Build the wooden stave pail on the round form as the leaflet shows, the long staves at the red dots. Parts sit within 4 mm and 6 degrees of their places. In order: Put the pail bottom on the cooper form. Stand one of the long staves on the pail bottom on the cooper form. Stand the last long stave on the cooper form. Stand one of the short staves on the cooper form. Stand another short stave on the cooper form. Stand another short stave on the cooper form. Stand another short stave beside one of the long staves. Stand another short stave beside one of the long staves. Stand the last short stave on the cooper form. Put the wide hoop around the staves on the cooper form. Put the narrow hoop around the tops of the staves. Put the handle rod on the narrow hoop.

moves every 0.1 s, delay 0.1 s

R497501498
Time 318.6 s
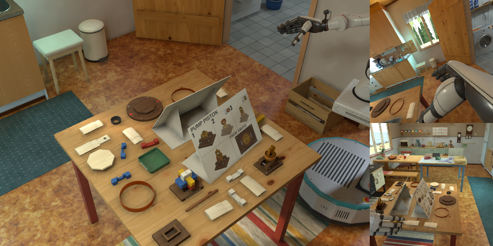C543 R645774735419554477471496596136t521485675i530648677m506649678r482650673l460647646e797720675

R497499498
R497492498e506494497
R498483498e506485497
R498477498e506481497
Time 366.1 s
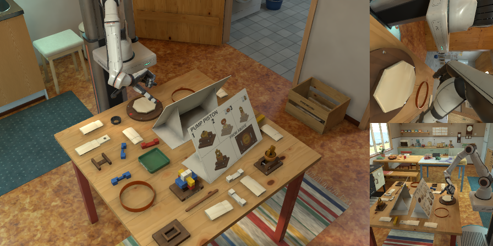C543 R459836686574567502495502600098t521484675i522645677m509562605r486557594l470555585e409709717

R501499502 B493526500
B490536500
B487545500
B485552500
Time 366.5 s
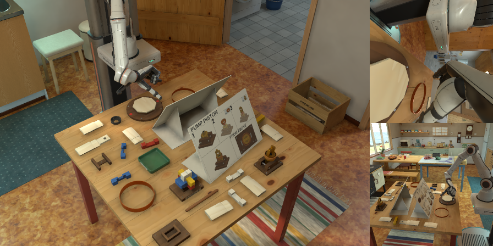C543 R467836697574567503495501600098t521484675i522645677m509562605r486557594l470555585e415709726

B484556500
B483561500
B481564499
B480564498
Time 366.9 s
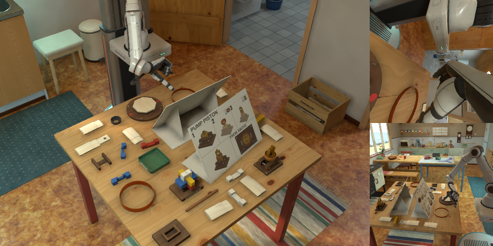C543 R484836718574567503495502600098t521484675i522645677m509562605r486557594l470555585e431709746

B480562499
B483559501
B486554501
B489547500
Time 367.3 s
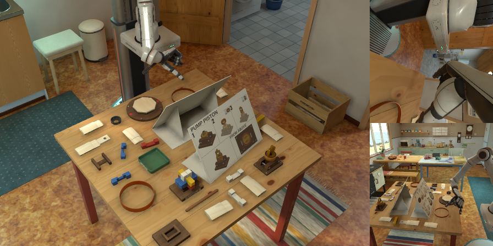C543 R498835742574567502495502600098t521484675i522645677m509562605r486557594l470555585e446709770

B490539500
B492531500
B495520501
B498509500
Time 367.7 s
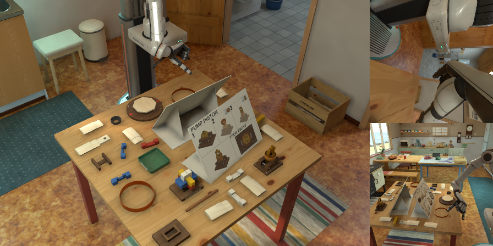C543 R508835755574567502495502600098t521484675i522645677m509562606r486557594l470555585e458709785

hold
hold
hold
hold
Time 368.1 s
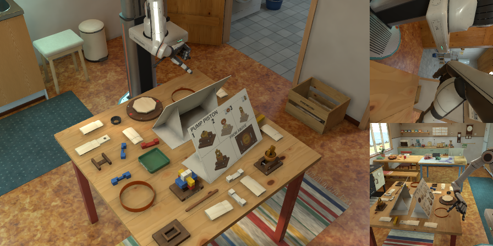C543 R509836756574567502495502600098t521484675i522645677m509562605r486557594l470555585e459709787

hold
B500502498
B500506493
B500511486
B500517479
